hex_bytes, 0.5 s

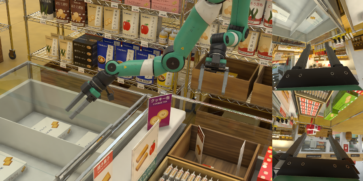R 319 722 1369, -21 53 -82, 97 0 -25, 80. L -229 830 1344, -68 67 -29, 39 0 -92, 50. Base. Camera 1120, 2 47 88, 100 -4 0

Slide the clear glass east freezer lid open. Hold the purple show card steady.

8008008008008008000008008008008008008006009C370A62A
